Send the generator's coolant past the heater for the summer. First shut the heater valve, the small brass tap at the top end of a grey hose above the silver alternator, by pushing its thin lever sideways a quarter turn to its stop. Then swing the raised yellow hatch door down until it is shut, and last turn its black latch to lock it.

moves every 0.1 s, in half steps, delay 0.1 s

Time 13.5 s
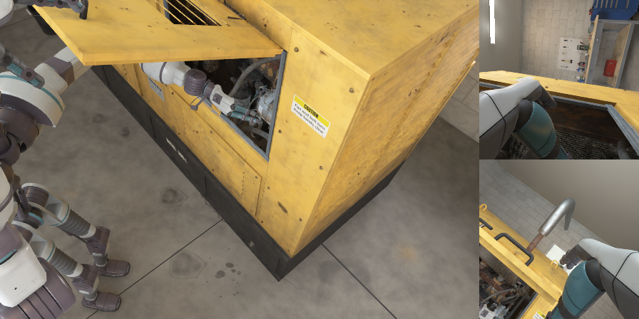C555 R422601381545576546544436563119t521486652i530630654m506630655e409679296 L514779498587550500472549583084t522514652i521374654m508446593e363750577

R500512500 L454548448477510513500
R500512500499498498500 L459554457478508510500
R500510500497498499500 L461558463478504510500
R500510500 L459566468477502513500
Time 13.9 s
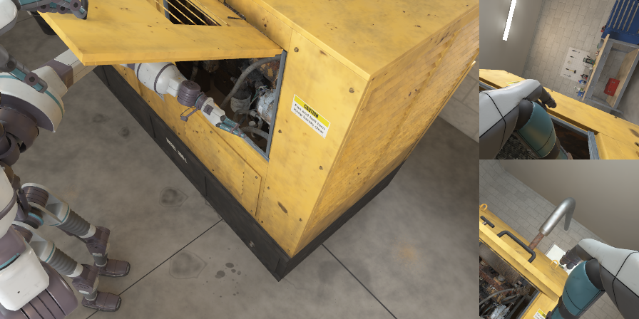C555 R422604381546576547543435563119t521486652i530630654m506630655e410681295 L504789486581556484473560575083t522514652i521374654m508446593e359759576

R498510501 L458574471477498513500
R498512501498500501500 L455586474475496512500
R499512498 L453594480475492512500
R499510498 L456596485477490513500
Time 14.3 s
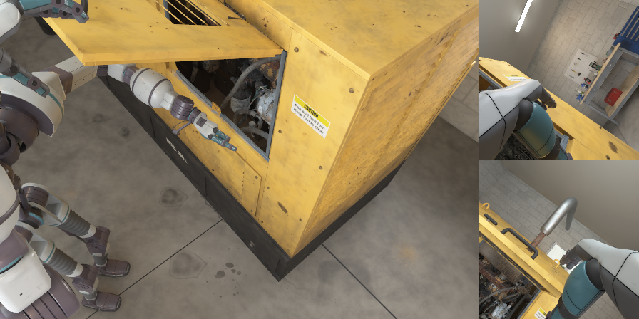C555 R422606381545577546544436564119t521486652i530630654m506630655e410683294 L494805479576560474466570563083t522514652i521374654m508446593e351777572

R497510499498500501500 L453596489479486512500
R497510499 L452594491479484512500
R497510499 L446592492477484513500
R497510499498500501500 L446590492476482511500
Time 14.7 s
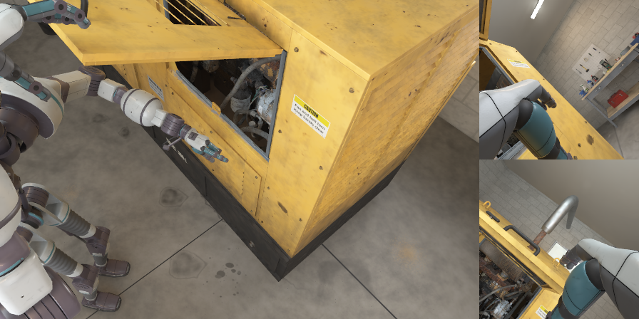C555 R422609381545577545544437564119t521486652i530630654m506630655e410684293 L484826477573562470455576547083t522514652i521374654m508446593e335799561

R497510499 L441590492478480510500
R499508498 L439588493481478511500
R499506498 L445576494482478513500
R499506498498498501500 L449566495483480512500
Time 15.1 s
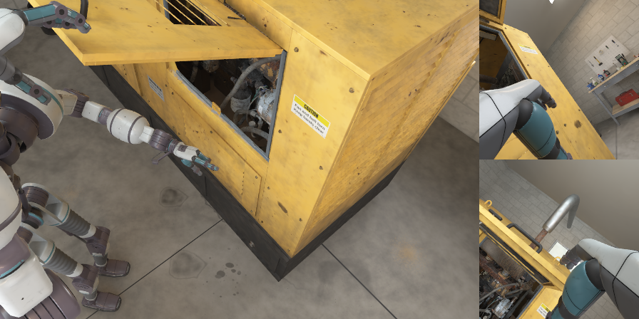C555 R422611381545578544544438565119t521486652i530630654m506630655e410685293 L472845475572563470443578527083t522514652i521374654m508446593e314818543

R499506498 L459554497488484508500
R500508500 L469544499492488506500
L484524499495494504500
hold
